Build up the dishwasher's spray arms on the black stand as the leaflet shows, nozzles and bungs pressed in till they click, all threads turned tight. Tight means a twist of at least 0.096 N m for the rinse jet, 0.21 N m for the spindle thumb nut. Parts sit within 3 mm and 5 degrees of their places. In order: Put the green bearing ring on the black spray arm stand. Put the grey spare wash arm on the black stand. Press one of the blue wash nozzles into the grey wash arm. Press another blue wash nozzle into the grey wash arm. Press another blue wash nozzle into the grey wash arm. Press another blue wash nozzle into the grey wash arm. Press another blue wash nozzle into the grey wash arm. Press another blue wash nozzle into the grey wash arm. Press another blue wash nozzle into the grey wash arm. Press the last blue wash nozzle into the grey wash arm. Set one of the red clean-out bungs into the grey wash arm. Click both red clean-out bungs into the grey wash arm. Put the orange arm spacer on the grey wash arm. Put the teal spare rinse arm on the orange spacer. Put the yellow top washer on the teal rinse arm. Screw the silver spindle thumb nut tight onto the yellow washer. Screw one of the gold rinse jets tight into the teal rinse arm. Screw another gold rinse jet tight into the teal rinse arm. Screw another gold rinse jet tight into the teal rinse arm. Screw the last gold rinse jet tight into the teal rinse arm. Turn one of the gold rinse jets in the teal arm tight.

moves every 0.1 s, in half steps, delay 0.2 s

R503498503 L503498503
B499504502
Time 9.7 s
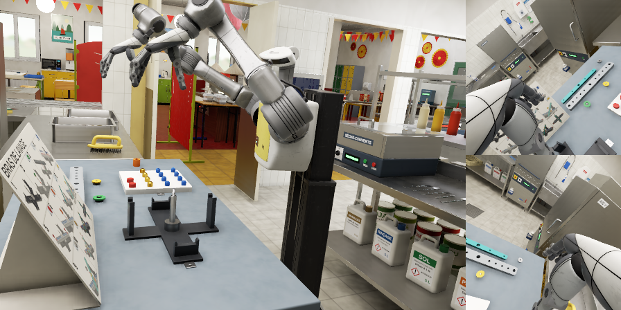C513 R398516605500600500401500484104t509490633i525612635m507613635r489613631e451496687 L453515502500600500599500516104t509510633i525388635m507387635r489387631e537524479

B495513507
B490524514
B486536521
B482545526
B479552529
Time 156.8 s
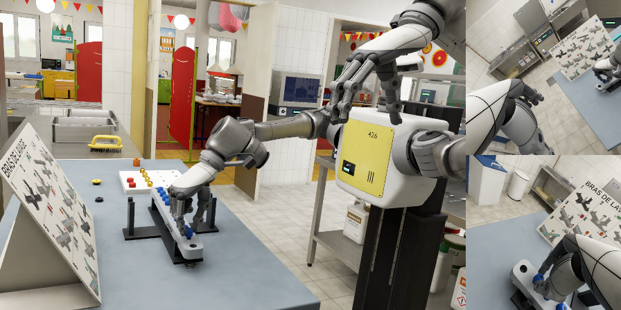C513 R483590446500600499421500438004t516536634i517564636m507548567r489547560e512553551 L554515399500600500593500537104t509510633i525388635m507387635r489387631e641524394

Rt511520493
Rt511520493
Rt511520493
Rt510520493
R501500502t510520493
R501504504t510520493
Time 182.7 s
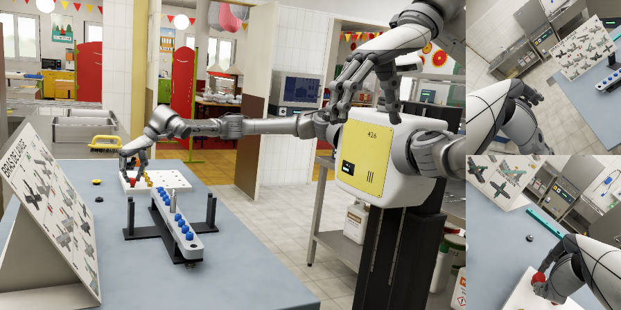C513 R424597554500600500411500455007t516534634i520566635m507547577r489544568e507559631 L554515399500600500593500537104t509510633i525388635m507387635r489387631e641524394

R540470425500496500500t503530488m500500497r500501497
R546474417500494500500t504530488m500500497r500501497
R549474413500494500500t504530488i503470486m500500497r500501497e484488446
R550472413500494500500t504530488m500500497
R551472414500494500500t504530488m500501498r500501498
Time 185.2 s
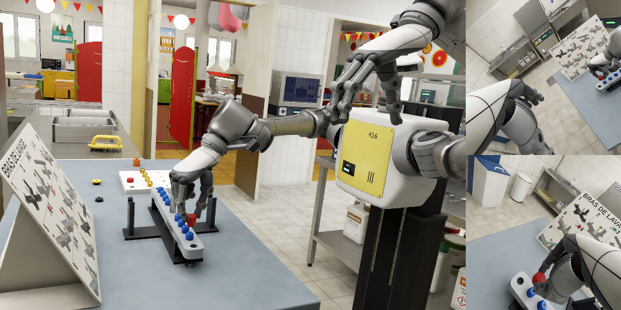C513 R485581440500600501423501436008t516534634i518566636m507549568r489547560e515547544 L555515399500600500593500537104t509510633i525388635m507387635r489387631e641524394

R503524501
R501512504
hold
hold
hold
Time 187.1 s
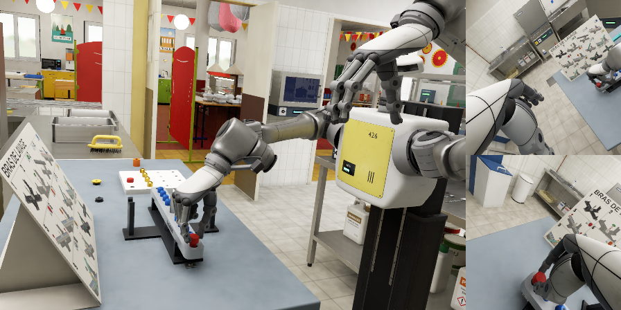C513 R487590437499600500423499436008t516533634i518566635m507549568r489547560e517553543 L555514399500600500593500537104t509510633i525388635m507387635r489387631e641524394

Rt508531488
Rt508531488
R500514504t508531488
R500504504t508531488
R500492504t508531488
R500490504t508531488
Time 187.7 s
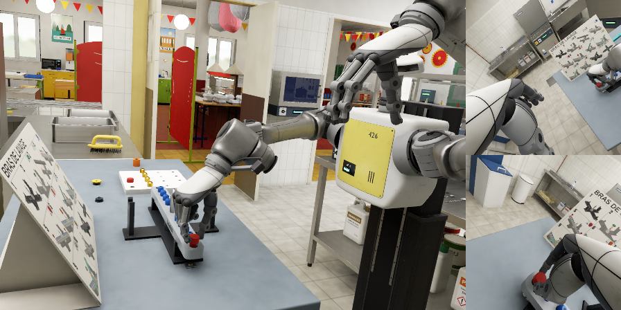C513 R487590437499600499424499436008t516533634i517566635m507549568r489547560e517554542 L555515399500600500593500537104t509510633i525388635m507387635r489387631e641524394

R501490504t508531488
Rt508531488
Rt508531488
Rt508531488
Rt508531488
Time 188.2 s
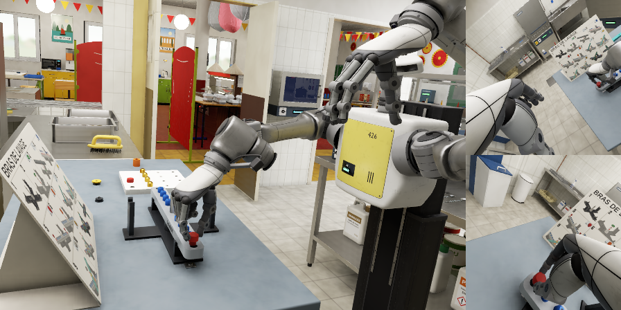C513 R487589437500600500423500436008t516533634i517566635m507549568r489547560e517552542 L554515399500600500593500537104t509510633i525388635m507387635r489387631e641524394

Rt508531488
R503502503t508531488
R503504501t508531488
R503508501t507531488
R501510504t507531488
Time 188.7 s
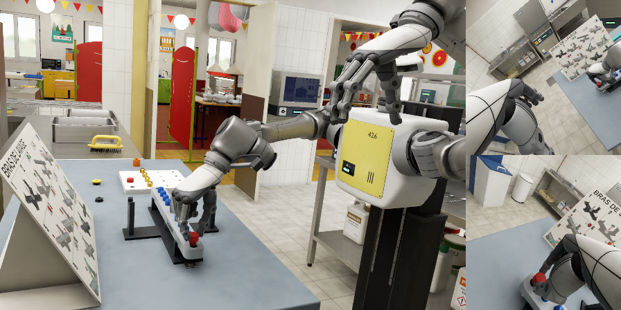C513 R487589437500600500423500436008t516533634i517566635m507549568r489547560e517553542 L554515399500600500593500537104t509510633i525388635m507387635r489387631e641524394

R501512504t507531488
R501516504t507531488
R500518504t507531488i505472488
Rt507531488
Rt507531488
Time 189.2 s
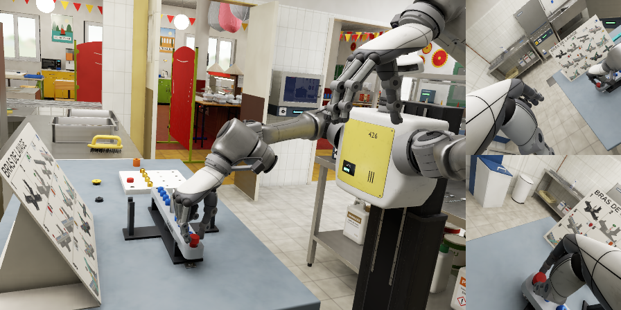C513 R487590437499600499423499436008t516533634i517566635m507549568r489547560e517554542 L555514399500600500593500537104t509510633i525388635m507387635r489387631e641524394

Rt508531487
R501514502t508531487
R501508502t508531487
R500502504t508531488
R500500504t508531488i504471487
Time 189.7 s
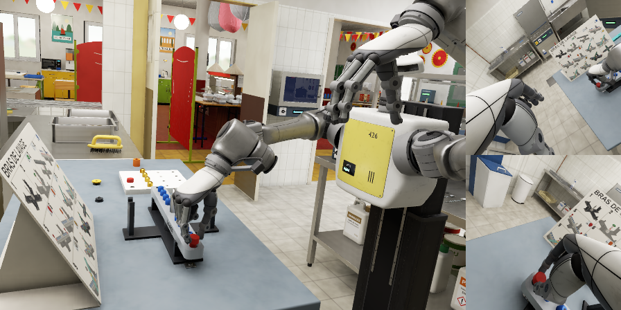C513 R487590437499600499423499436008t516533634i519566635m507549568r489547560e517554542 L555514399500600500593500537104t509510633i525388635m507387635r489387631e641524394

R501502504t508531488
Rt508531488i505472488
Rt508531488
Rt508531488
R501506504t508531488
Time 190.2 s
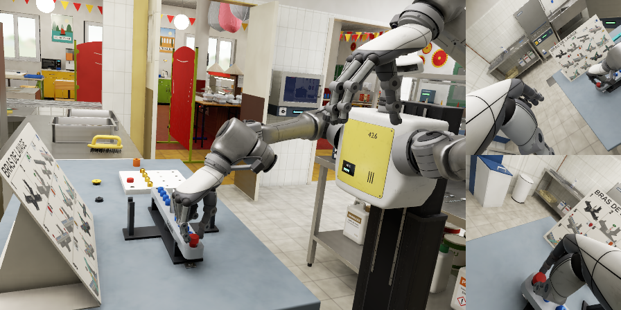C513 R487590437499600500423500436008t516533634i517566635m507549568r489547560e517553542 L554515399500600500593500537104t509510633i525388635m507387635r489387631e641524394

R501506504500502500500t508531488
Rt508531488
R501504504t508531488
R501502502t508531488
Rt508531488
R500502504t508531488
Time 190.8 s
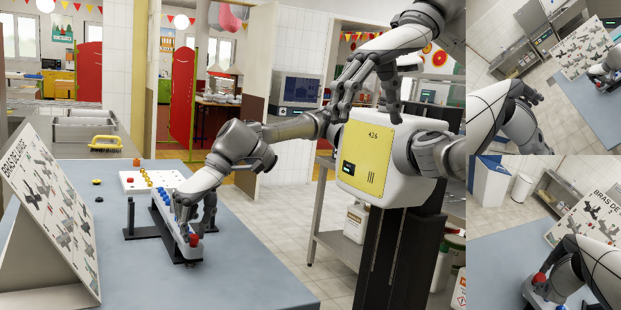C513 R487590437499600500423499436008t516533634i517566635m507549568r489547560e517554542 L555514399500600500593500537104t509510633i525388635m507387635r489387631e641524394

R498500507t508531488
R500500506t508531488
R504498505t508531488
Rt508531488
R503502503t508531487
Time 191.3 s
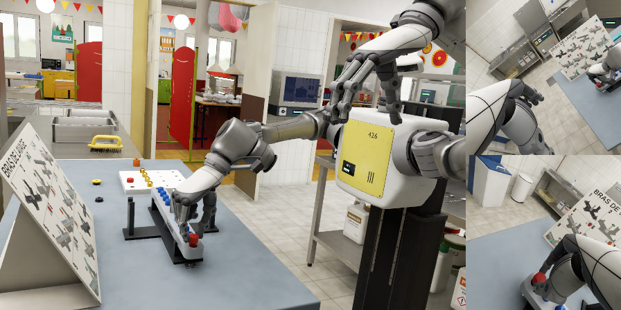C513 R487590437499600500423499436008t516533634i517566635m507549568r489547560e517553542 L554515399500600500593500537104t509510633i525388635m507387635r489387631e641524394

R503504503t508530487i506471487
R501504504t508530488
R501504504t508530488
R501506504t508530488
Rt508530488
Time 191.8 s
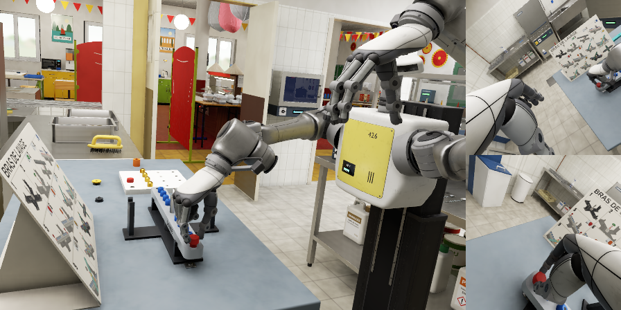C513 R487590437499600500423499436007t516534634i516567635m507549568r489547560e517554542 L555514399500600500593500537104t509510633i525388635m507387635r489387631e641524394

R501506502501500497500t508530488
hold
R501506504
hold
hold
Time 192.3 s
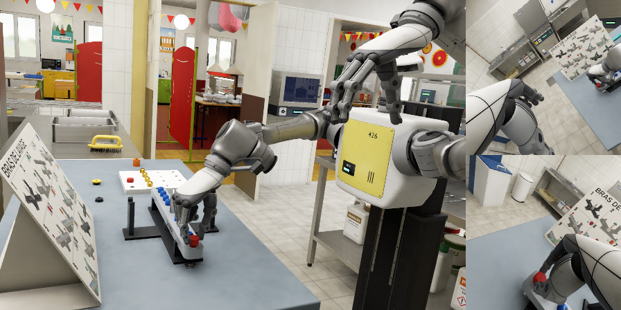C513 R487591437500600500423500436007t516534634i516567635m507549568r489547560e518554542 L555514399500600500593500537104t509510633i525388635m507387635r489387631e641524394

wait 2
R501504504
R501502502
R499502503
R500498506
R501498504
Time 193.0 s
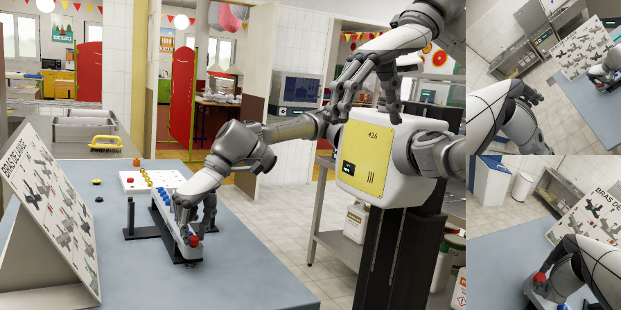C513 R487591437500600500423501436007t516534634i517567635m507549568r489547560e518554542 L554515399500600500593500537104t509510633i525388635m507387635r489387631e641524394

R501502502
R501502504499500498500
R501504504
hold
R501506504
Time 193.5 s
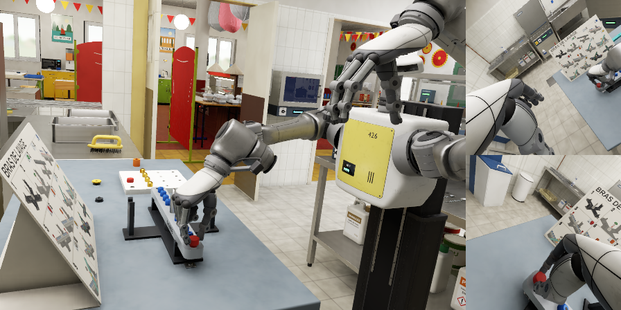C513 R487591437501600500423501436007t516534634i516567635m507549568r489547560e518554542 L555514399500600500593500537104t509510633i525388635m507387635r489387631e641524394

hold
R501508502
R501506502502502499500
hold
hold
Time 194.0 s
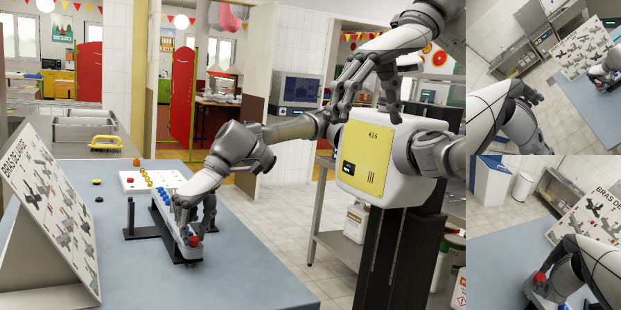C513 R487591437501600500423501436007t516534634i516567635m507549568r489547560e518554542 L555514399500600500593500537104t509510633i525388635m507387635r489387631e641524394

R501498502
hold
hold
hold
hold
R501504504499498503500
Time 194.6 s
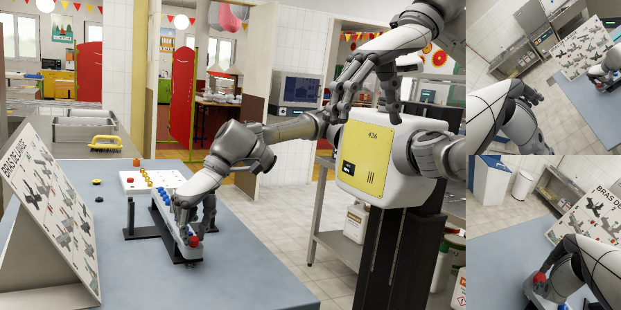C513 R487591437502600501422502437007t516534634i516567635m507549568r489547560e518554541 L554515399500600500593500537104t509510633i525388635m507387635r489387631e641524394

R502506506
R502506506498498501500
R501506504
R501506504500500500500
hold
R501498502
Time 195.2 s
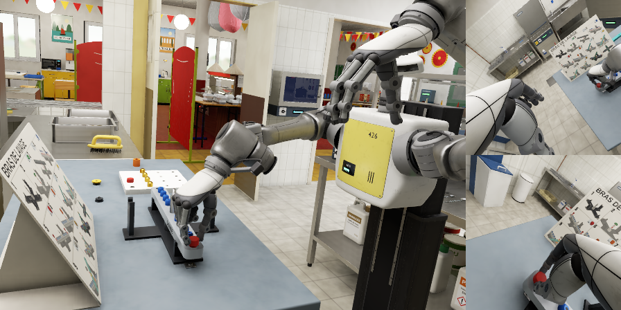C513 R487591437500600500423500436007t516534634i516567635m507549568r489547560e517555542 L555515399500600500593500537104t509510633i525388635m507387635r489387631e641524394

hold
hold
hold
R501498504
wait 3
Rt505528489 L500500504
R501502504t502514496i502486495 L489506511t501496501i500504501m500504500r500504500e494498500
R501506504500502500500t500499500i500500501 L475516520500502500500t501493501i500507501m500507500r500507500e492494501
